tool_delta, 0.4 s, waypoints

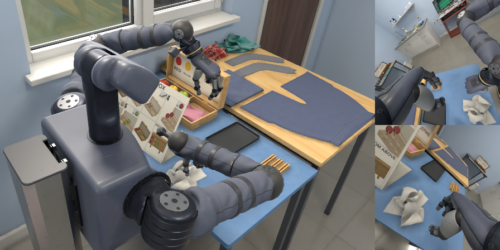R 85 933 974, 0 100 -1, 68 1 73, 26, tips 15 18 124, 15 76 125, 6 43 75, -10 41 66, -22 39 60. L 106 657 1059, 0 100 0, -92 0 39, 28, tips 15 -25 124, 24 -68 126, 7 -68 126, -10 -40 66, -21 -39 60. Base. Camera 1061, 4 60 80, 100 -7 0

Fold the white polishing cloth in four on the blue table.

R523499544500500500501t500499500i500499499m500500500r500500500l500500500 L500500500500500500499t500500500r500500500l500500500 B500500500
